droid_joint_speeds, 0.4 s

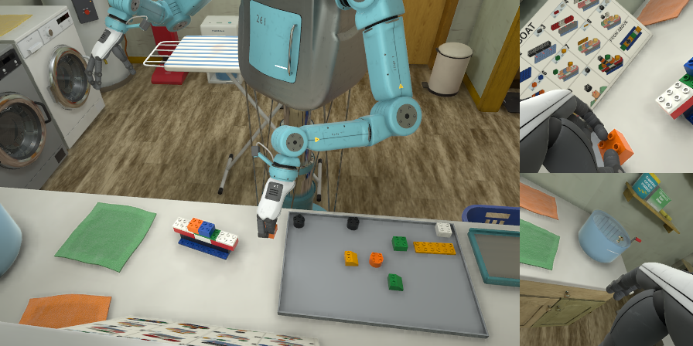R joints 30 45 -18 116 38 -89 30, 476 -308 282, 0 0 -100, 100 0 0, 96, tips 15 -12 123, 21 106 124, 4 106 125. L joints 10 33 -22 104 5 -76 54, 449 322 97, -1 0 -100, -90 -44 0, 8, tips 17 -30 107, 18 -62 108, 6 -45 63. Torso joints 509. Base. Camera 823 729 794, -48 -56 -68, -73 68 -5

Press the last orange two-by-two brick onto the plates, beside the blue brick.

[0.00, 0.00, 0.00, 0.00, 0.00, 0.00, 0.00, 0.00, 0.000, 0.000, 0.000, 0.000, 0.000, 0.000, 0.000, 0.000, 0.000, 0.53, -0.51, -0.30, -0.55, -0.23, -0.03, -0.08, 0.95, 0.000, 0.000, 0.000, 0.001, 0.000, 0.000, 0.000, 0.000, 0.000, 0.000, 0.000, 0.000, 0.000]
